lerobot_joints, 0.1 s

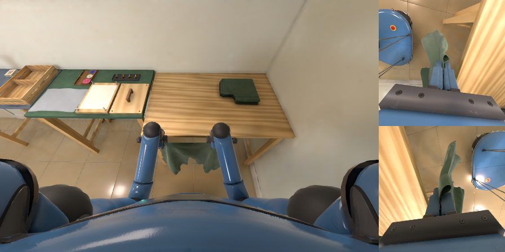R joints -15 -2 121 -3 -109 -76, 430 -135 940, 18 0 -98, -98 0 -18, 8. L joints -10 -2 121 -2 -109 -81, 432 160 940, 17 0 -99, 99 0 17, 6. Torso joints 741. Base. Head 0 57. Camera 100 0 1653, 54 0 -84, 0 -100 0
{"right_j1.pos": -14.7, "right_j2.pos": -2.0, "right_j3.pos": 120.5, "right_j4.pos": -2.9, "right_j5.pos": -108.6, "right_j6.pos": -76.1, "right_grip.pos": 8, "left_j1.pos": -10.0, "left_j2.pos": -2.5, "left_j3.pos": 121.1, "left_j4.pos": -1.7, "left_j5.pos": -108.8, "left_j6.pos": -80.8, "left_grip.pos": 7, "t1.pos": 740.7, "forward.pos": 0.0, "left.pos": 0.0, "turn_left.pos": 0.0, "pan.pos": 0.1, "tilt.pos": 57.4}

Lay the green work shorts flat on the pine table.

{"right_j1.pos": -14.8, "right_j2.pos": -1.8, "right_j3.pos": 121.2, "right_j4.pos": -2.9, "right_j5.pos": -109.5, "right_j6.pos": -76.1, "right_grip.pos": 7, "left_j1.pos": -9.8, "left_j2.pos": -2.1, "left_j3.pos": 121.8, "left_j4.pos": -1.6, "left_j5.pos": -110.0, "left_j6.pos": -80.9, "left_grip.pos": 4, "t1.pos": 716.0, "forward.pos": -0.1, "left.pos": 0.0, "turn_left.pos": 0.0, "pan.pos": 0.2, "tilt.pos": 57.3}
